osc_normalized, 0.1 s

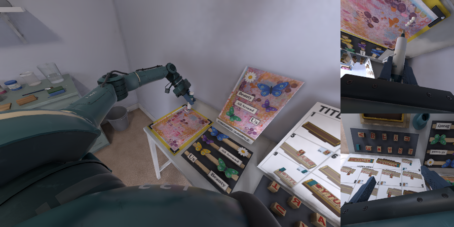R 398 -286 269, 0 0 -100, 0 100 0, 110. L 607 210 99, 5 -71 -70, 100 7 0, 23. Base. Camera 100 44 486, 62 39 -68, 53 -85 0

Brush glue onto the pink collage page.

[0.000, 0.000, 0.000, 0.000, 0.000, 0.000, -1.00, -0.049, -0.116, 0.002, 0.000, 0.000, 0.000, 0.76, 0.000, 0.000, 0.000]
